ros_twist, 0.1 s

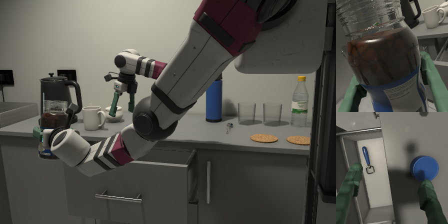R 569 -396 909, 23 -7 -97, -38 -92 -2, 88. L 622 -39 919, 70 -70 -9, -71 -69 -18, 78. Camera 81 683 1157, 26 -94 -21, -96 -26 -2

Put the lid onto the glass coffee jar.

right_twist: {linear: {x: -0.057, y: -0.183, z: -0.099}, angular: {x: -0.17, y: -0.26, z: -0.26}}
right_gripper: {position: 0.088}
left_twist: {linear: {x: 0.000, y: 0.000, z: 0.000}, angular: {x: 0.00, y: 0.00, z: 0.00}}
left_gripper: {position: 0.069}
